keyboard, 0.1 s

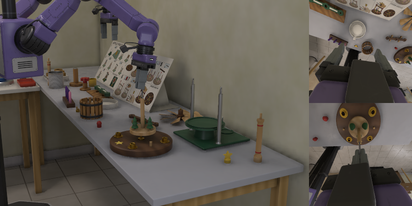R -54 344 1546, -14 98 -10, 59 0 -81, 5. L -231 219 2136, 0 100 0, 60 0 -80, 94. Base. Camera 591, 0 26 97, 100 0 0

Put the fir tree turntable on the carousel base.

R> a3 f5 s2 x5
